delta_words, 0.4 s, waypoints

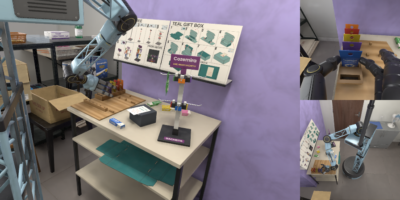R -300 470 1335, 51 51 69, 80 0 -60, 52, tips 0 -39 176, 30 94 177, 0 37 178, -30 95 176. Base. Camera 552, 3 37 93, 100 -7 0

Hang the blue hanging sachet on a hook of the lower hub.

R right 2 up 30 near 3 tipaway 0 close 15t500505499i500500500m500491498r500500500 B500500500
